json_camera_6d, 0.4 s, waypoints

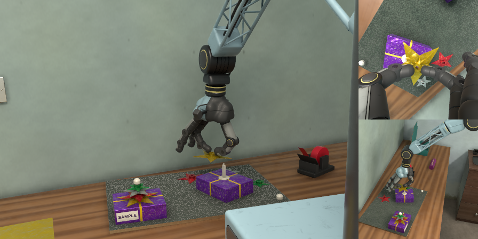R 99 98 1205, -2 96 28, -78 -19 59, 12, tips 0 -20 158, 30 101 174, 0 15 160, -30 101 174. Camera 509, -5 -97 -23
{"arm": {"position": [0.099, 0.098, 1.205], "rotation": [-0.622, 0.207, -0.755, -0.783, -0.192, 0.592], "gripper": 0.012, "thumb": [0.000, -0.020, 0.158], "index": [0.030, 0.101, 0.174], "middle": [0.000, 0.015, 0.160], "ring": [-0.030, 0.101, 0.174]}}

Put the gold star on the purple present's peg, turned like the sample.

{"arm": {"position": [0.121, 0.107, 1.202], "rotation": [-0.293, 0.235, -0.927, -0.956, -0.108, 0.274], "gripper": 0.000, "thumb": [0.000, -0.017, 0.156], "index": [0.030, 0.101, 0.173], "middle": [0.000, 0.011, 0.158], "ring": [-0.030, 0.101, 0.173]}}
